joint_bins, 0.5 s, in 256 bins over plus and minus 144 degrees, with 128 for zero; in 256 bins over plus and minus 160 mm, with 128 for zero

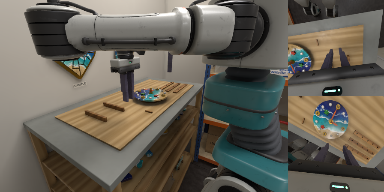R joints 99 36 -85 100 -81 98 31, 452 -143 190, 1 1 -100, 57 -82 0, 60. L joints 90 54 -85 117 92 -94 75, 402 221 121, 0 0 -100, -21 98 0, 25. Torso joints 380. Base. Camera -54 564 334, 68 -65 -35, -70 -72 -2

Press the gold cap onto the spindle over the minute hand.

127 132 128 132 127 127 128 119 128 128 128 128 128 128 128 50 128 128 128 128
